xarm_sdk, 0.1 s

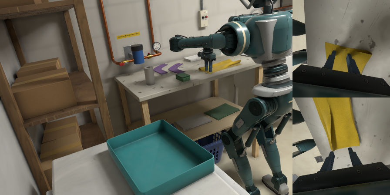R 410 -114 987, 0 0 -100, 100 -1 0, 45. L 387 131 895, 2 0 -100, 100 0 2, 34. Base. Camera -939 1079 1390, 88 -30 -38, -37 -92 -14
right.set_servo_cartesian([409.6, -113.6, 987.1, -180.0, -0.2, 89.6])
right.set_gripper_position(344)
left.set_servo_cartesian([387.2, 130.6, 895.4, 178.7, 0.0, 89.7])
left.set_gripper_position(265)
base.move(0.0, 0.0, 0.0)

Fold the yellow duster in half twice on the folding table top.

right.set_servo_cartesian([409.9, -113.5, 987.0, -179.9, -0.2, 89.6])
left.set_servo_cartesian([383.0, 130.6, 891.3, 177.7, 0.0, 90.2])
left.set_gripper_position(188)
base.move(0.1, 0.0, 0.0)
